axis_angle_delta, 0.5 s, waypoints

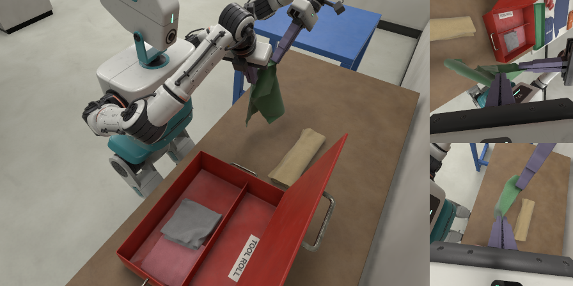R 405 64 370, -2 48 -88, 99 14 5, 2. L 427 172 388, -17 -62 -76, -7 -77 64, 3. Base. Camera 711 -583 904, -36 54 -76, 82 57 1

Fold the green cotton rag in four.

right position: 1.5 -0.3 3.7; rotation: -0.58 -0.72 -0.39 19.4; gripper: 0.0
left position: 0.9 0.7 -0.1; rotation: -0.09 0.42 0.90 9.4; gripper: 0.0
base: 0.0 0.0 0.0
